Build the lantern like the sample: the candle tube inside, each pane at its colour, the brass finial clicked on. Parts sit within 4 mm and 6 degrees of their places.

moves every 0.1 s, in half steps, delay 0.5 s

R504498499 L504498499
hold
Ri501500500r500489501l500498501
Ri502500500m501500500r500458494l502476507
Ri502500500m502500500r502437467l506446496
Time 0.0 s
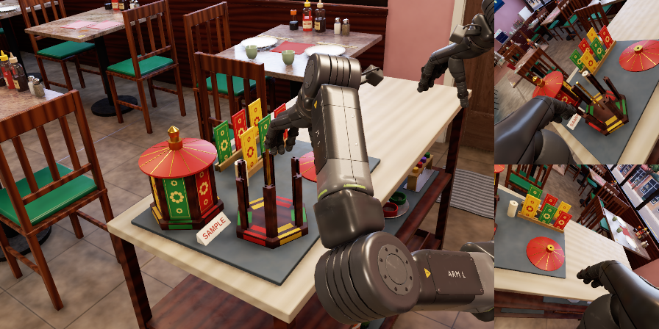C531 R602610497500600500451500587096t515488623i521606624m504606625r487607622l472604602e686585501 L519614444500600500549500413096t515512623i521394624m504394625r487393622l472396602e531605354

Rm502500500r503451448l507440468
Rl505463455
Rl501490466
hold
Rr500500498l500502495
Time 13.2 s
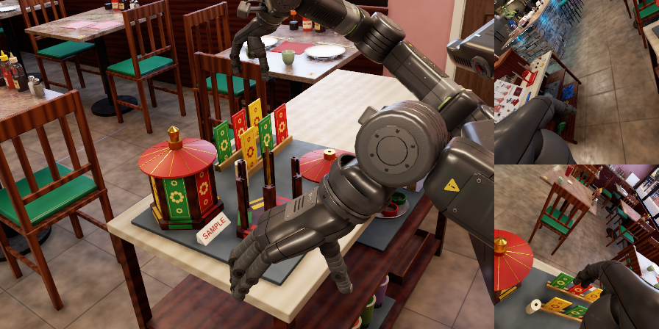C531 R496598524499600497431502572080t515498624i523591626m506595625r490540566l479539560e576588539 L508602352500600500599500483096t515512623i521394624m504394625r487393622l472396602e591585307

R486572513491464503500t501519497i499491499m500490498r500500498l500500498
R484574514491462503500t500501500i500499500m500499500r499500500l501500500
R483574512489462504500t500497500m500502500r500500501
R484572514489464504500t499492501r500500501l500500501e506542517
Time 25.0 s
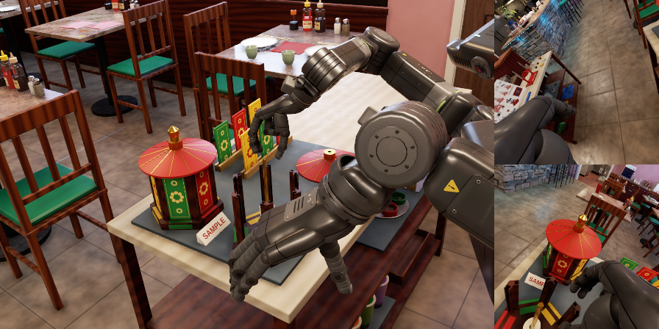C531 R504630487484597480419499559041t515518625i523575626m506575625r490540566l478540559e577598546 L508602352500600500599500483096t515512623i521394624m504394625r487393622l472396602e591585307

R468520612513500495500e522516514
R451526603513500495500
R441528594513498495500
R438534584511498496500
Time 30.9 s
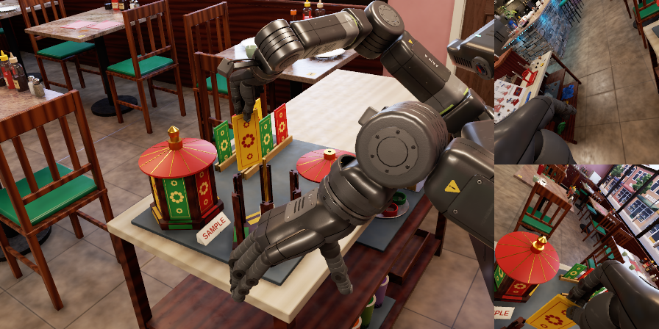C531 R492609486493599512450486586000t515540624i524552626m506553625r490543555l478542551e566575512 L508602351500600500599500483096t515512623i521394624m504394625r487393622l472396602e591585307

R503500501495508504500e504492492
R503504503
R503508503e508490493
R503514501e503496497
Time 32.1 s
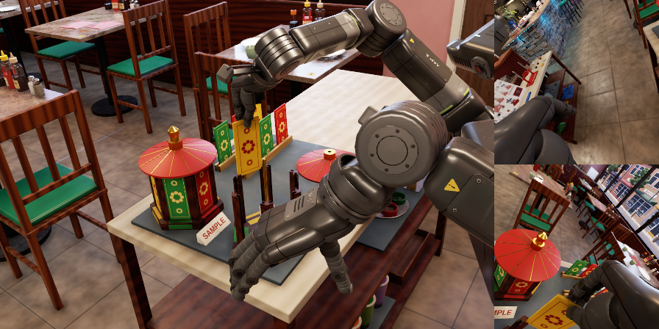C531 R492613486492599510454487588000t515540624i524552626m506553625r490543555l478542551e567574511 L508602352500600500599500483096t515512623i521394624m504394625r487393622l472396602e591585307

R503498503
hold
hold
R503496503
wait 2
R503530501500502500500
R503564501
R503594501
R501602504e480530515
R503606501e478532510
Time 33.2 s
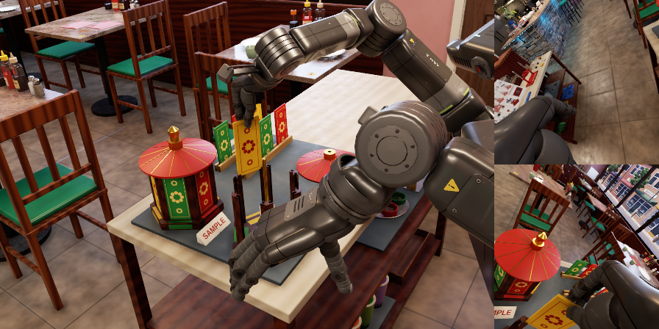C531 R492612486492599510454487588000t515540624i524552626m506553625r490543555l478542551e567574512 L508602352500600500599500483096t515512623i521394624m504394625r487393622l472396602e591585307

R503600501e477532508
R503578501e480528505
R503552501
R503526503
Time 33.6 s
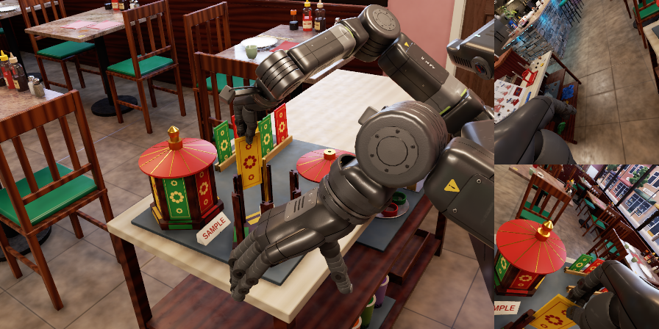C531 R492625486492599511454487588000t515540624i524552626m506553625r490543555l478542551e565577514 L508602352500600500599500483096t515512623i521394624m504394625r487393622l472396602e591585307

hold
hold
hold
R503496501t504526489i495485494m499489495
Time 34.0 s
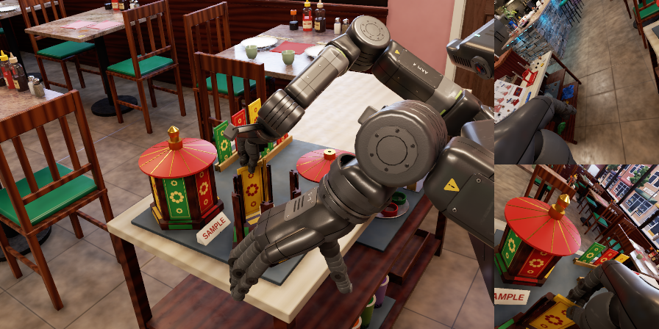C531 R492643486492599511454487588000t515540624i524552626m506553625r490543555l478542551e561583516 L508602352500600500599500483096t515512623i521394624m504394625r487393622l472396602e591585307

Rt501500500i500499500m500499500
R503494501t500499500i501500500m500501500
R503496501t501499500i502501500m501501500
Rt500500499i501503500m500502499
R503494501t500499499i501507501m500503499
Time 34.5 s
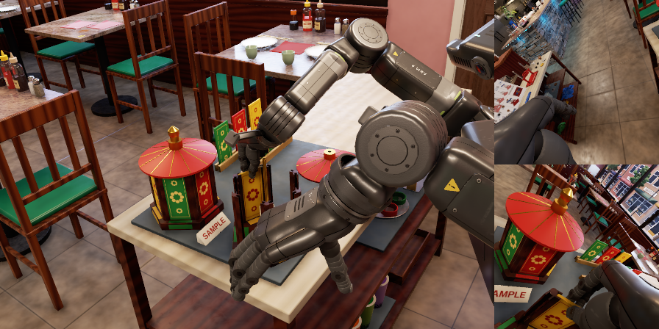C531 R492646486492599511454487588000t515540624i524552626m506553625r490543555l478542551e560584516 L508602352500600500599500483096t515512623i521394624m504394625r487393622l472396602e591585307

R503472501t500494499i501511499m500508500r500498504l501498503
R503448508500496500500t500490499i500517497m500511500l500499503
R507434538499488498500t500492500i500511498m500507501r500498507l501498505
R510438573499482498500t500497501i499504500r500500504l500499503
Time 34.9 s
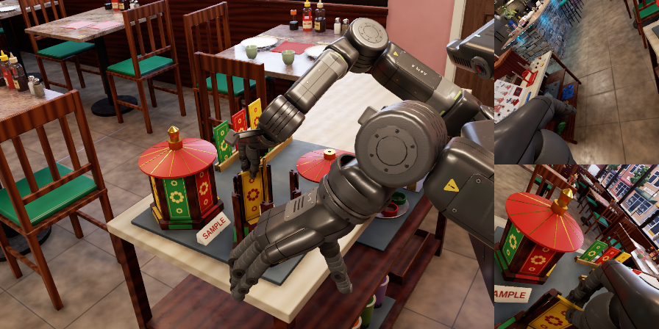C531 R492645486492599511454487588002t515536625i524553626m506555625r490543555l478542551e560584516 L508602352500600500599500483096t515512623i521394624m504394625r487393622l472396602e591585307

R514460603497478499500r500500504e561496587
R515488618497478499500l500500502e565510592
R514508622499480498500i500499500r500500502e565524592
R514514622499480498500r500500502e564536588
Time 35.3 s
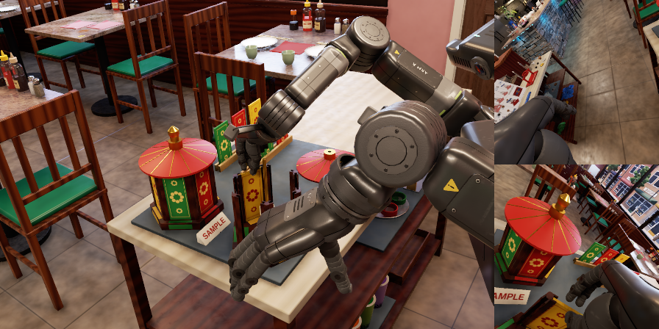C531 R492641487492599511454487588016t515531624i524562626m506563625r490542559l478541553e561583516 L508602351500600500599500483096t515512623i521394624m504394625r487393622l472396602e591585307

R514514622499482498500l500500502e566540583
R516514621499482498500r500499501e566542575
R517514623500482500500e567544568
R516514621500482500500l501499501e564544558
